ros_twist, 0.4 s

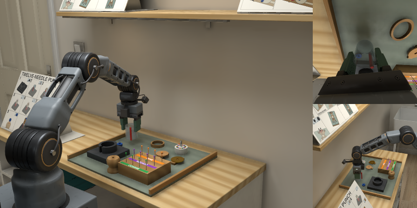R 617 133 933, 1 0 -100, 16 -99 0, 50. Camera -499 -845 1464, 77 58 -28, 59 -80 -3

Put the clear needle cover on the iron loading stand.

twist: {linear: {x: -0.186, y: -0.001, z: 0.083}, angular: {x: 0.02, y: -0.02, z: -0.92}}
gripper: {position: 0.045}
